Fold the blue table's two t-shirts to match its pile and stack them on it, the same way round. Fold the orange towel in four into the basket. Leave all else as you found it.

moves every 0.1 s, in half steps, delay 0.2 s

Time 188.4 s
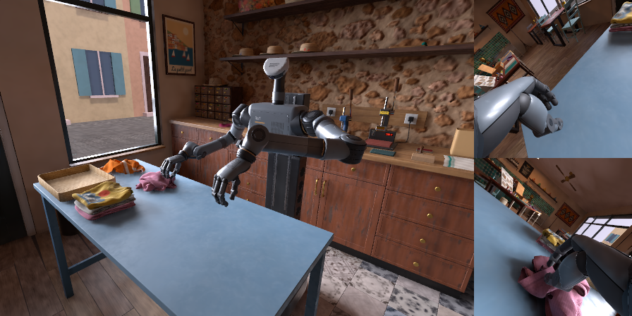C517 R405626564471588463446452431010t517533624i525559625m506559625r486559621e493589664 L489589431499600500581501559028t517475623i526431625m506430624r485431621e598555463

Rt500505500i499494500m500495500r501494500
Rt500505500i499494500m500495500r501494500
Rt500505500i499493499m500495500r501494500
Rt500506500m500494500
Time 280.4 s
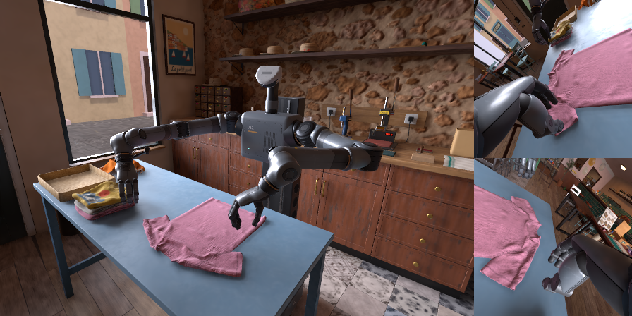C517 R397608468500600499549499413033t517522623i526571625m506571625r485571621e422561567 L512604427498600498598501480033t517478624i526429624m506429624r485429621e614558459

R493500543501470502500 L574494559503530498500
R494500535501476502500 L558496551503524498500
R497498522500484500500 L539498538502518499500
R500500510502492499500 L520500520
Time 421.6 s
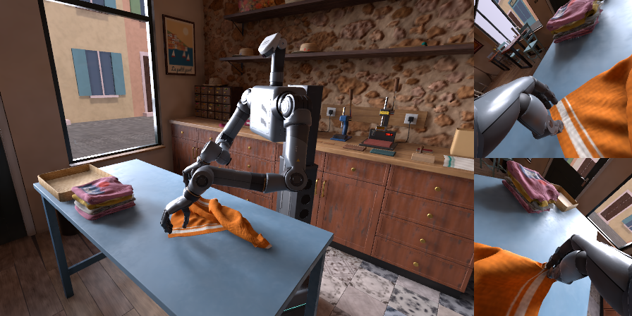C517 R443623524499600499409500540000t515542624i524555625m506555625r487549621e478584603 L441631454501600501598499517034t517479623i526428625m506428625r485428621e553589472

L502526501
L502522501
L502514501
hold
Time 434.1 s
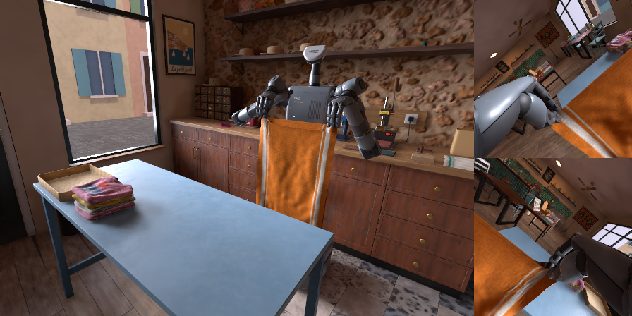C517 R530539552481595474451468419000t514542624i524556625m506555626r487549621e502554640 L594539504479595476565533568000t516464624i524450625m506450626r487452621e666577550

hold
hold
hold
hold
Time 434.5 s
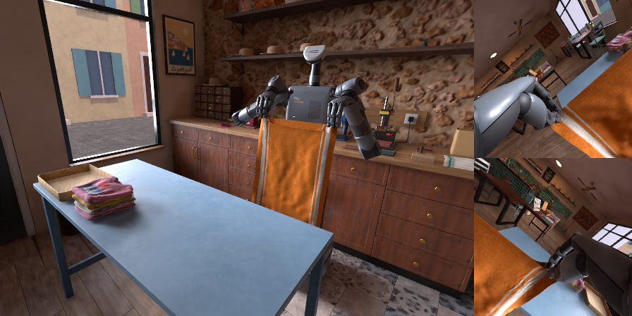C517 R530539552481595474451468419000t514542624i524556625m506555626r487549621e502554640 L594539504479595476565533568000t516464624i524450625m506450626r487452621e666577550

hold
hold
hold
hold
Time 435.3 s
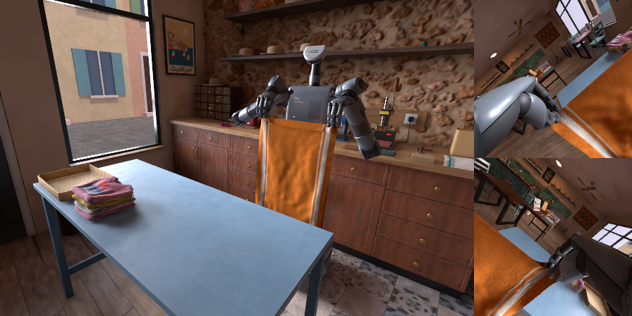C517 R530539552481595474451468419000t514542624i524556625m506555626r487549621e502554640 L594539504479595476565533568000t516464624i524450625m506450626r487452621e666577550

hold
hold
hold
hold
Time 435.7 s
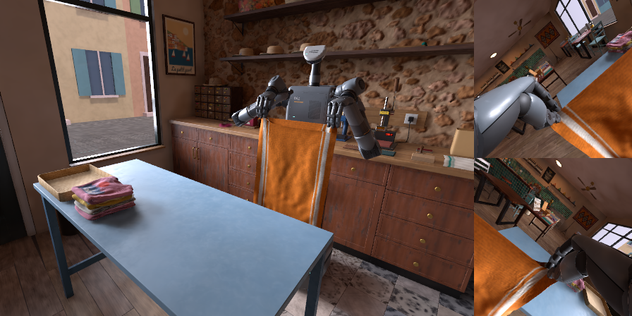C517 R530539552481595474451468419000t514542624i524556625m506555626r487549621e502554640 L594539504479595476565533568000t516464624i524450625m506450626r487452621e666577550

hold
hold
hold
hold
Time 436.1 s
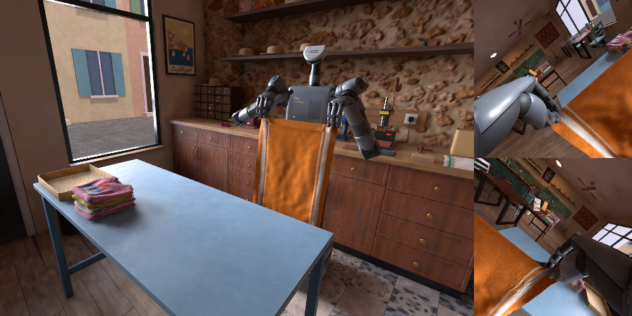C517 R530539552481595474451468419000t514542624i524556625m506555626r487549621e502554640 L594539504479595476565533568000t516464624i524450625m506450626r487452621e666577550

hold
hold
hold
hold
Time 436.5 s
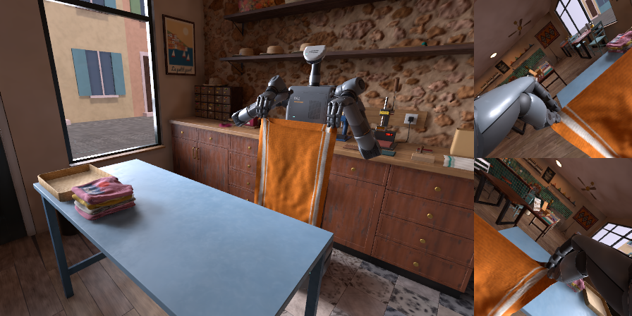C517 R530539552481595474451468419000t514542624i524556625m506555626r487549621e502554640 L594539504479595476565533568000t516464624i524450625m506450626r487452621e666577550

hold
hold
hold
hold
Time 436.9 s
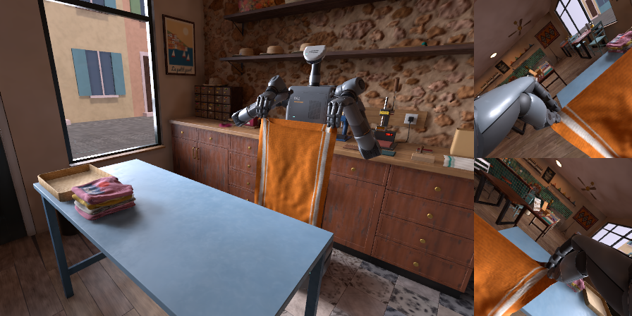C517 R530539552481595474451468419000t514542624i524556625m506555626r487549621e502554640 L594539504479595476565533568000t516464624i524450625m506450626r487452621e666577550

hold
hold
hold
hold
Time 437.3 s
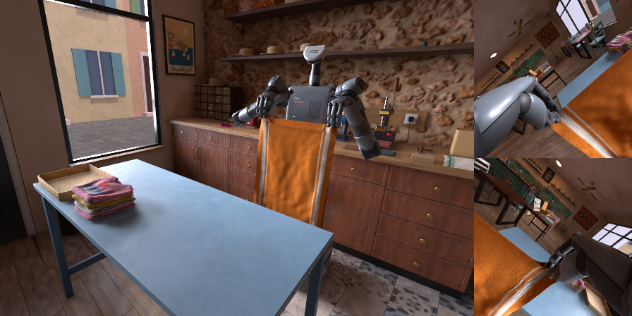C517 R530539552481595474451468419000t514542624i524556625m506555626r487549621e502554640 L594539504479595476565533568000t516464624i524450625m506450626r487452621e666577550

hold
hold
hold
hold
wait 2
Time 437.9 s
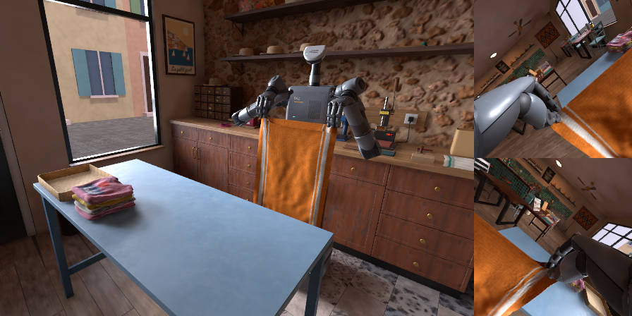C517 R530539552481595474451468419000t514542624i524556625m506555626r487549621e502554640 L594539504479595476565533568000t516464624i524450625m506450626r487452621e666577550

hold
hold
hold
R496520501502502499500 L500520497502500499500
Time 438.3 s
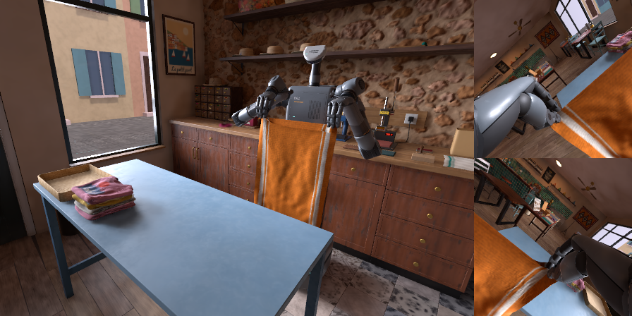C517 R530539552481595474451468419000t514542624i524556625m506555626r487549621e502554640 L594539504479595476565533568000t516464624i524450625m506450626r487452621e666577550

R496542501503502498500 L499540498503500498500
R494564499505502496500 L496562498505500496500
R494578499506502495500 L496578498506500495500
R492586499506502495500 L495584496506500495500
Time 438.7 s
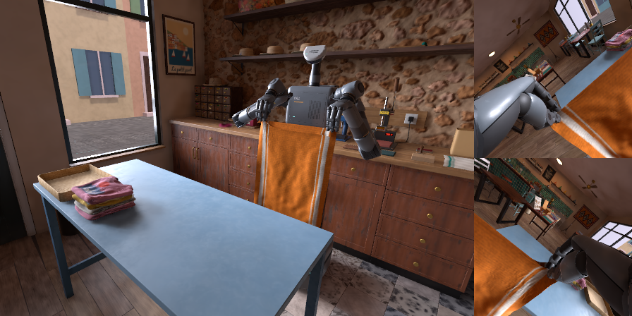C517 R530547552483595476450470419000t514542624i524556625m506555626r487549621e503558643 L594546504480595478566530569000t515464624i524450625m506450626r487452621e669580555

R490588497506500495500 L495586496505500494500
R490588497508502494500e507520535 L494586495507502492500
R492588496508502494500 L492586493508502494500
R491588494508502494500 L494588492506500495500
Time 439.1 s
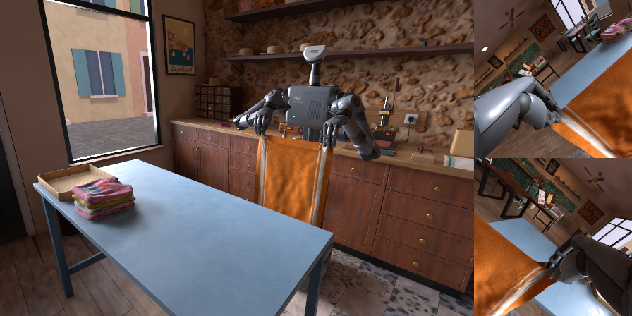C517 R528567552487597481448477418000t514542624i524556625m506555626r487549621e505563651 L592566504485597483568523570000t515464624i524450625m506450626r487452621e673584564

R492590493508502494500 L494588492506500495500
R492588493506502495500 L491586492508500494500
R491588492508500494500 L491584489508500494500
R486588485510500493500e508512507 L488584484508500494500
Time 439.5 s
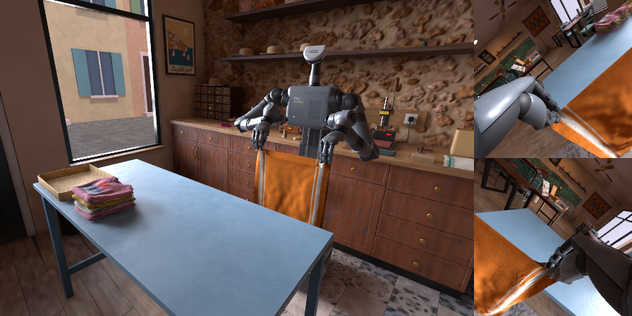C517 R527585550490599486447483417000t514542624i524556625m506555626r487549621e507568656 L590585502488599488569517571000t515464624i524450625m506450626r487452621e676586570

R484586479510502493500e508508497 L484584479508500491500
R479582473510502490500 L479582473510500490500
R474578469510500490500 L474578469511500491500
R470576465511500491500m500486493 L470574465510500493500
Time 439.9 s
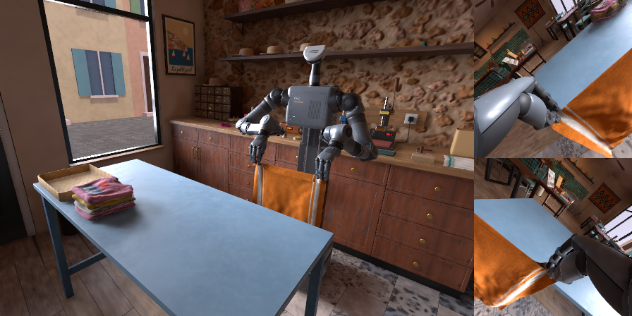C517 R523603546497600494447493416000t514542624i524555625m506555626r487549621e509570655 L586602498494600495570507572000t515464624i524450625m506450626r487452621e673587570

R472572463510500493500 L470570465510502493500
R476558468508502494500 L477558470508500494500
R483542478505502496500 L483542478504500495500
R490522490 L491522489
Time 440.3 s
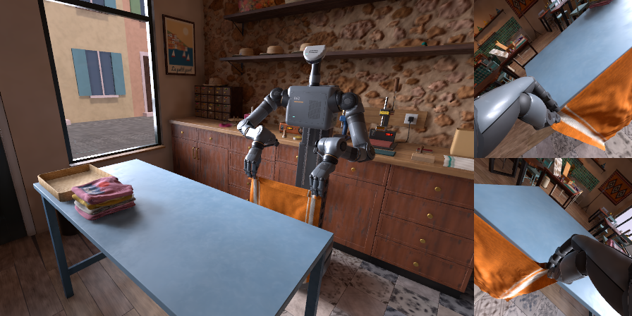C517 R518616538501600501446501416000t514542624i524555625m506555626r487549621e512571649 L581615491499600502570499572000t515464624i524450625m506450626r487452621e666586565

L499506498500500500500
R500502503500500500500
hold
hold
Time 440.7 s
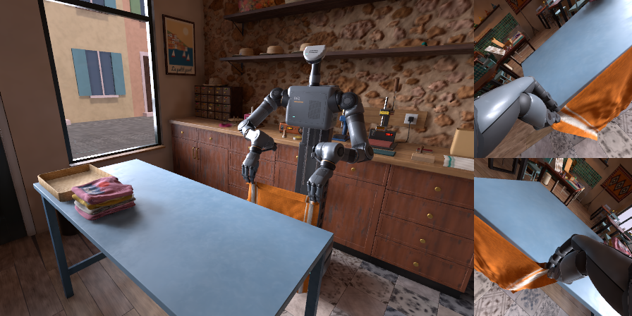C517 R517618538502600501446502416000t514542624i524555625m506555626r487549621e512571647 L580616490500600502570498571000t515464624i524450625m506450626r487452621e664586564

hold
L500500500
L500500500
B502500500
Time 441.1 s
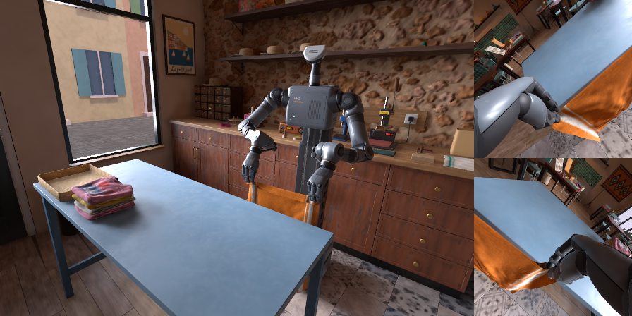C517 R517618538502600501446502416000t514542624i524555625m506555626r487549621e512571647 L580617490500600502570498572000t515464624i524450625m506450626r487452621e664586564

B508500500
B518500500
B528500499
B537500499
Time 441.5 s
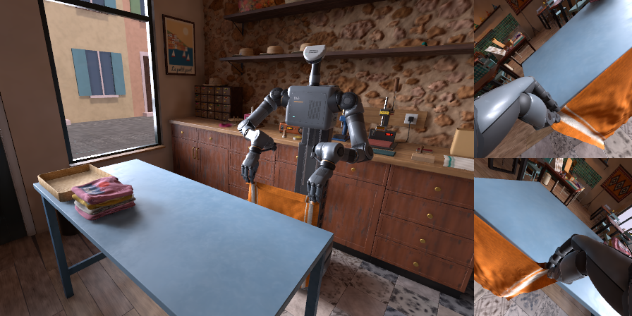C517 R515617534501600501446501416000t514542624i524555625m506555626r487549621e510571644 L577616487500600502570499572000t515464624i524450625m506450626r487452621e662586561

B545500499
B552500499
B558500499
B562500499
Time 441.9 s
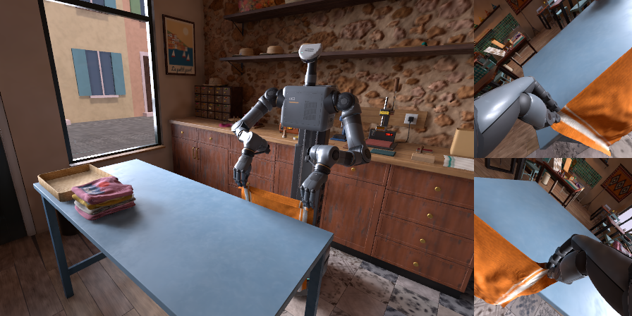C517 R503618520502600501446502416000t514542624i524555625m506555626r487549621e499571629 L566617472500600502570499571000t515464624i524450625m506450626r487452621e650586546

B565500499
B567500498
B567500498
B564500498
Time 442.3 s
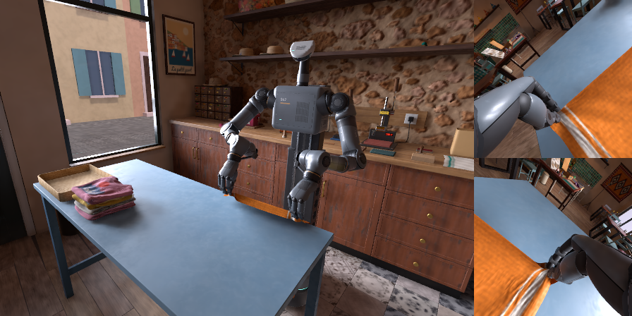C517 R486618498502600501446502416000t514542624i524555625m506555626r487549621e481571607 L548617450500600502570498571000t515464624i524450625m506450626r487452621e632586523

B561500499
B556500499
B550500499
B543500499
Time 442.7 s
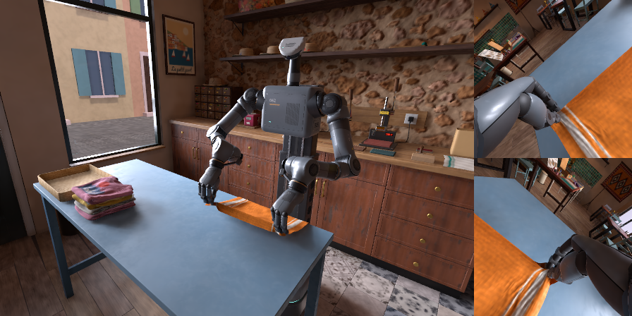C517 R468618476502600501445502416000t514542624i524555625m506555626r487549621e465571586 L530617428500600502571498571000t515464624i524450625m506450626r487452621e615586501

B535500500
B526500500
B516500500
hold
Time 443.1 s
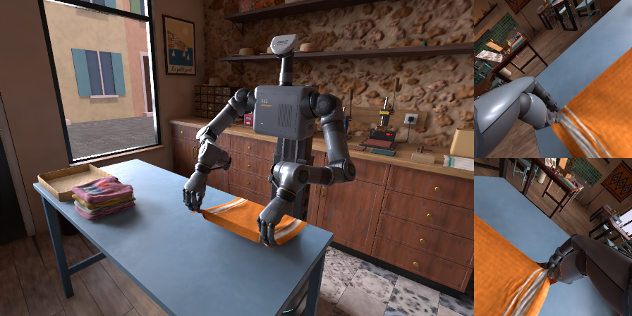C517 R458618464502600501445502416000t514542624i524555625m506555626r487549621e455571574 L520617416500600502571498571000t515464624i524450625m506450626r487452621e605586489

hold
hold
R501498502
hold
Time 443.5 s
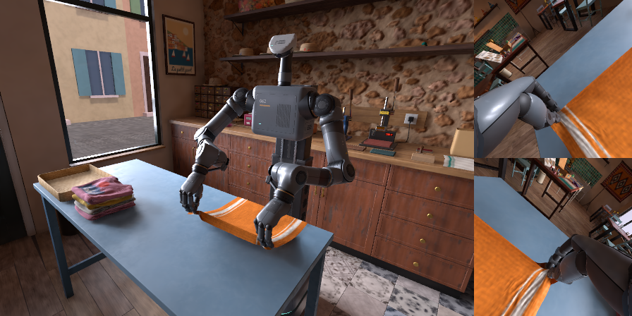C517 R458618463502600501445502416000t514542624i524555625m506555626r487549621e454571573 L520616415500600502571499571000t515464624i524450625m506450626r487452621e604586487

hold
hold
hold
hold
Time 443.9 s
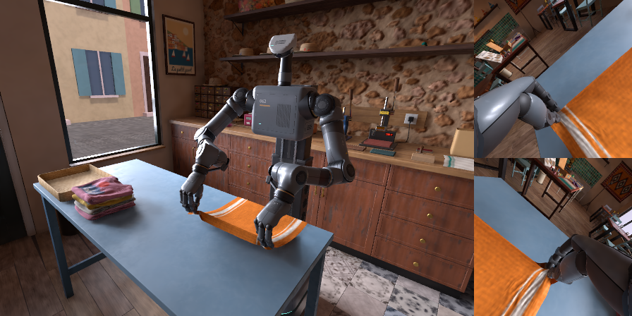C517 R458618463502600501445502416000t514542624i524555625m506555626r487549621e454571573 L520617415500600502571498571000t515464624i524450625m506450626r487452621e605586488

hold
hold
hold
hold
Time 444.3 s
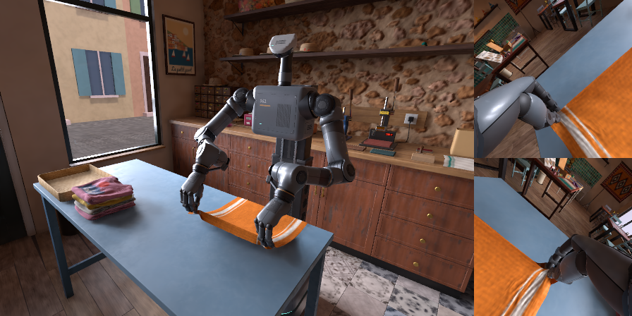C517 R458618463502600501445502416000t514542624i524555625m506555626r487549621e454571573 L520617415500600502571498571000t515464624i524450625m506450626r487452621e605586488

hold
hold
hold
hold
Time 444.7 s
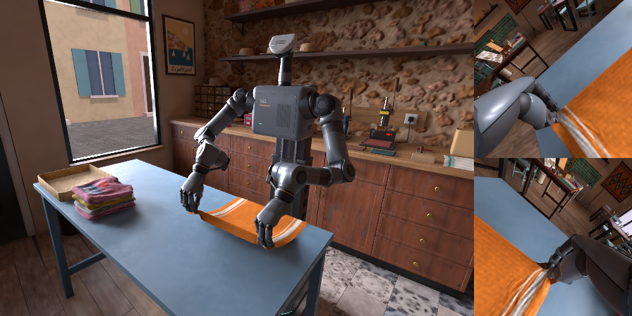C517 R458618463502600501445502416000t514542624i524555625m506555626r487549621e454571573 L520617415500600502571498571000t515464624i524450625m506450626r487452621e605586488

hold
hold
hold
hold
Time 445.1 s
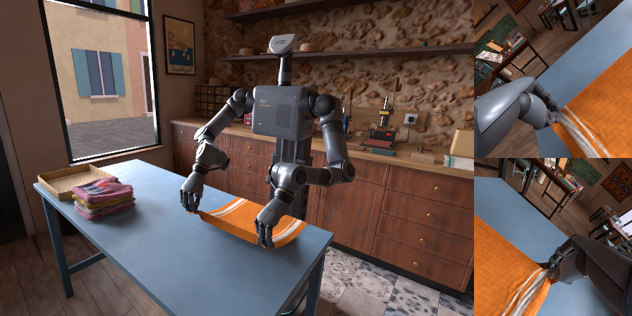C517 R458618463502600501445502416000t514542624i524555625m506555626r487549621e454571573 L520617415500600502571498571000t515464624i524450625m506450626r487452621e605586488

hold
hold
hold
hold
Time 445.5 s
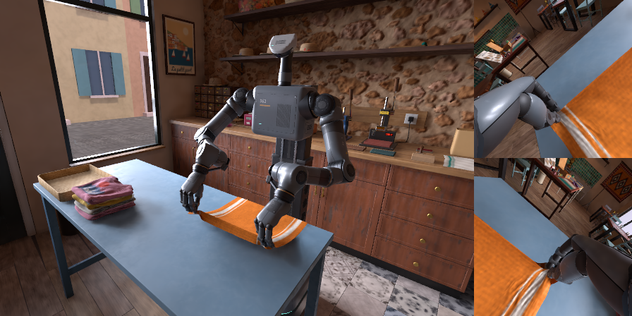C517 R458618463502600501445502416000t514542624i524555625m506555626r487549621e454571573 L520617415500600502571498571000t515464624i524450625m506450626r487452621e605586488

hold
hold
hold
hold
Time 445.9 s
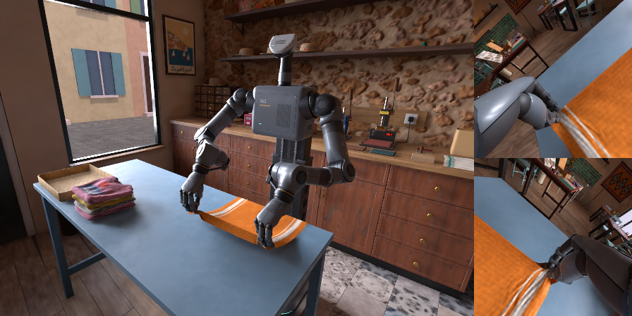C517 R458618463502600501445502416000t514542624i524555625m506555626r487549621e454571573 L520617415500600502571498571000t515464624i524450625m506450626r487452621e605586488

hold
hold
hold
hold
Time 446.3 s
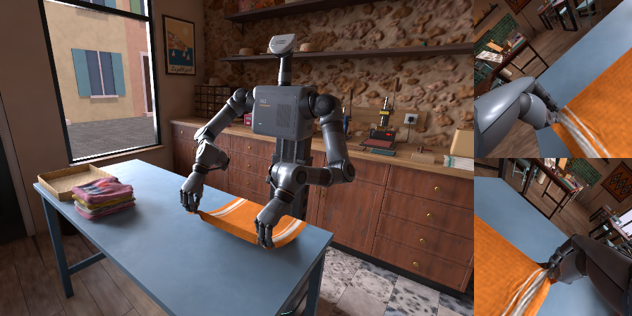C517 R458618463502600501445502416000t514542624i524555625m506555626r487549621e454571573 L520617415500600502571498571000t515464624i524450625m506450626r487452621e605586488

hold
hold
hold
hold
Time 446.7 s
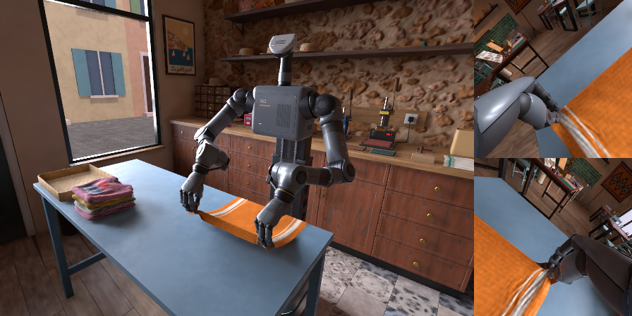C517 R458618463502600501445502416000t514542624i524555625m506555626r487549621e454571573 L520617415500600502571498571000t515464624i524450625m506450626r487452621e605586488

hold
hold
hold
hold
hold
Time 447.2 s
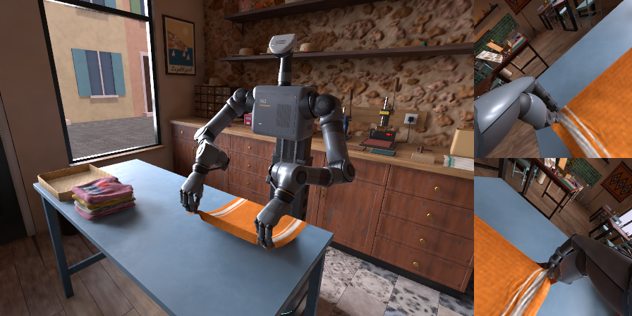C517 R458618463502600501445502416000t514542624i524555625m506555626r487549621e454571573 L520617415500600502571498571000t515464624i524450625m506450626r487452621e605586488

hold
hold
hold
hold
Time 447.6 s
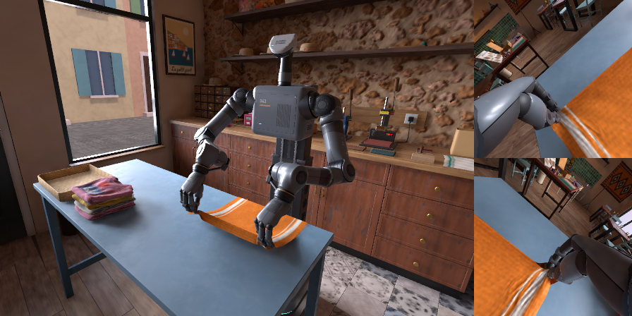C517 R458618463502600501445502416000t514542624i524555625m506555626r487549621e454571573 L520617415500600502571498571000t515464624i524450625m506450626r487452621e605586488

hold
hold
hold
R491500489 L491500489
R480498478 L481498476
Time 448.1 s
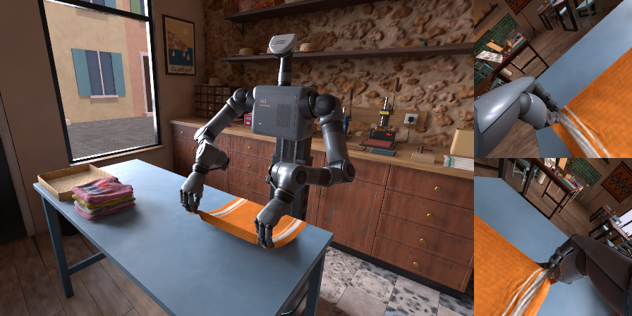C517 R458618463502600501445502416000t514542624i524555625m506555626r487549621e454571573 L520617415500600502571498571000t515464624i524450625m506450626r487452621e605586488

R466498463502500499500 L469498461502500499500
R457496452 L462498451
R455494449502498499500 L459494448502498499500
R455492449 L459492448
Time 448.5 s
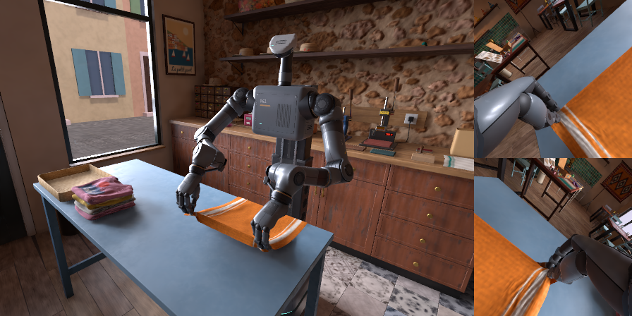C517 R451618456502600502445503416000t514542624i524555625m506555626r487549621e454569566 L513616407501600503571498571000t515464624i524450625m506450626r487452621e597583481

R456488451502500499500 L459490448502500499500
R458486449 L461488447
R456484448 L462484448
R458482449500498500500 L463478450499498498500
